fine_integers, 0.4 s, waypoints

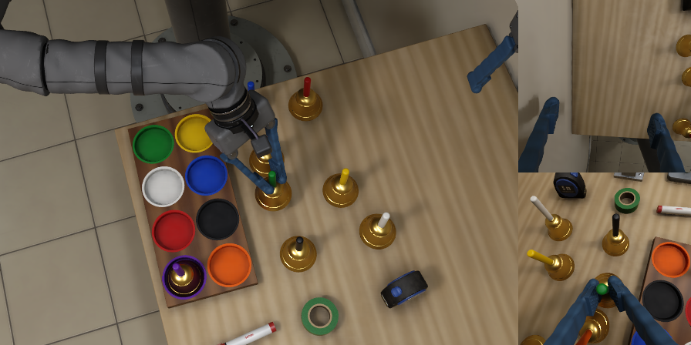R 637 -31 108, 47 18 -86, 35 -94 0, 11. L 652 368 242, 0 0 -100, -16 -99 0, 124. Camera 976 -143 1199, -31 8 -95, 35 94 -3
63730,-3059,10768,-29003,-5310,-7843,1057,65241,36820,24215,-31293,2486,-63,12400

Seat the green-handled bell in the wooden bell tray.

52322,-14422,13759,-28562,-6517,-7658,0,65223,36809,24241,-31284,2485,-66,12400
